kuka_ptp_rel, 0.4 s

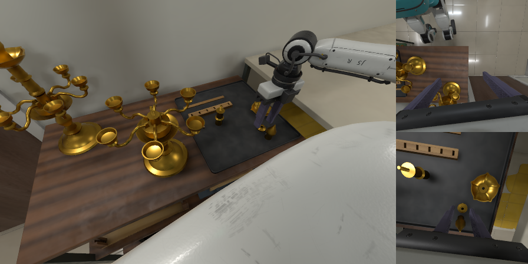R joints 109 93 -115 116 -93 85 32, 336 -450 47, 0 1 -100, -15 -99 0, 46. L joints 143 40 -123 87 -52 98 -142, 450 260 324, 0 0 -100, 0 100 0, 128. Torso joints 274. Base. Head -32 52. Camera 134 -40 476, 53 -33 -78, -53 -85 0

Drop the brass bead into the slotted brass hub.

R: PTP_REL {A1 -0.29, A2 0.17, A3 -0.16, A4 -0.60, A5 0.21, A6 -0.45, A7 -0.35}
L: PTP_REL {A1 0.04, A2 -0.02, A3 0.01, A4 0.03, A5 0.02, A6 0.01, A7 0.05}
